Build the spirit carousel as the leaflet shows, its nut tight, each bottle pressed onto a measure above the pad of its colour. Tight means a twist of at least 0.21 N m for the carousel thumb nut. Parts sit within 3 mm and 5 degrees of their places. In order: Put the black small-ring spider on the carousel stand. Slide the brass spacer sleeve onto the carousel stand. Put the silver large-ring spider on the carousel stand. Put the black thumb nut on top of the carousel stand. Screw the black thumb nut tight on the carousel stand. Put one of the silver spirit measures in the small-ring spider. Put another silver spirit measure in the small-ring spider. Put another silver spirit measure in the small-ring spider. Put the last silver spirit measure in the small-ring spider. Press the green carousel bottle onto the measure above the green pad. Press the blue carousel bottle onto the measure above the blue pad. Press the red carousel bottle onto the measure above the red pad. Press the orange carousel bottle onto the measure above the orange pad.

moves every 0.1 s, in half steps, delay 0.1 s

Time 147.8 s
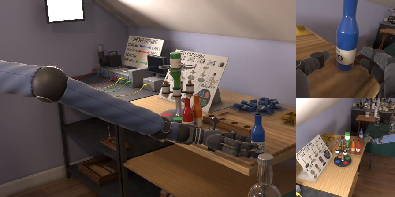C516 R589654610598517489489499401071t500453676i515546678m485546678e415580580

R512498499t500512500i500488500m500488500
R504496502i500488500m500488500
Rt500511500i500488500m500488500
Rt500504499i500496499m500496499
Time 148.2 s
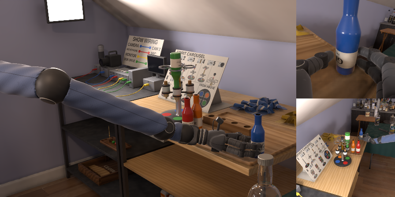C516 R591654610598517489489499401047t500465676i515535678m485534678e416581583

Rt500510497i500492498m500493498
R498494501t500516496i500488497m500489497
R498486501t500516496i500488497m500488497
R497476500i500487497
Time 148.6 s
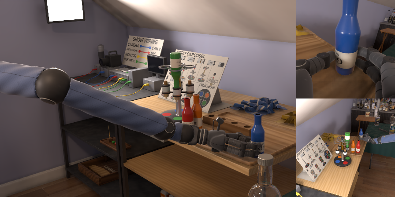C516 R592654610598518489489499401043t500468676i515533678m485533677e416581583

R497464500t500517496i500485497m500486497
R497460502t500516496
R498470504t500515496i500486497m500487497
hold
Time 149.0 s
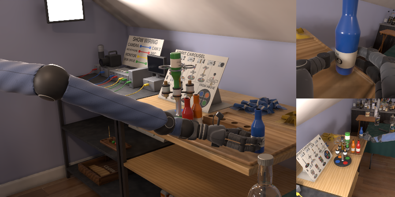C516 R591648610598517489489499401043t500468676i515533678m485532677e415577581

Rt500514496i500488497m500489498
Rt500513496i500489497m500490498
Rt500512497
hold
